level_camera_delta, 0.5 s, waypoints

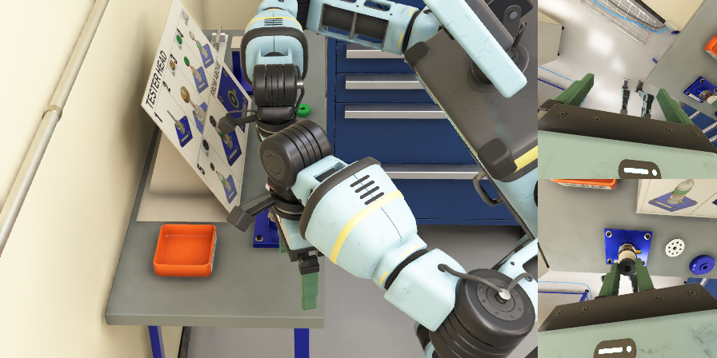R -14 986 1263, 0 100 0, -23 0 97, 27. L 14 881 926, 0 100 0, -24 0 97, 110. Base. Camera 1091, -2 61 79, 100 3 0

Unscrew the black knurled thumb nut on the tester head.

R500496500500377500473 L500499500500500500500 B500500500
